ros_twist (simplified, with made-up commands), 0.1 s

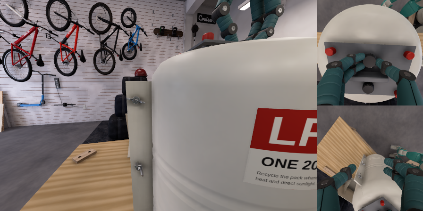R 563 -228 1190, 0 1 -100, -99 -12 0, 60, tips 0 -39 146, 12 38 146, -12 37 147. L 451 48 1141, -2 -3 -100, -69 72 -1, 21, tips 0 20 144, 12 -19 146, -12 -18 146. Base. Head 34 12. Camera 184 53 1063, 81 55 -21, 56 -83 0

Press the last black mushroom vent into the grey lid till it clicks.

right_twist: {linear: {x: 0.000, y: 0.000, z: 0.000}, angular: {x: 0.00, y: 0.00, z: 0.00}}
right_gripper: {position: 0.060}
right_thumb: {thumb_x: 0.000, thumb_y: 0.000, thumb_z: 0.000}
right_index: {index_x: 0.000, index_y: 0.000, index_z: 0.000}
right_middle: {middle_x: 0.000, middle_y: 0.000, middle_z: 0.000}
left_twist: {linear: {x: -0.003, y: 0.003, z: -0.023}, angular: {x: 0.00, y: 0.00, z: 0.00}}
left_gripper: {position: 0.007}
left_thumb: {thumb_x: 0.000, thumb_y: 0.000, thumb_z: 0.000}
left_index: {index_x: 0.000, index_y: 0.000, index_z: 0.000}
left_middle: {middle_x: 0.000, middle_y: 0.000, middle_z: 0.000}
cmd_vel: {linear: {x: 0.000, y: 0.000}, angular: {z: 0.00}}
head: {pan: 0.00, tilt: 0.00}
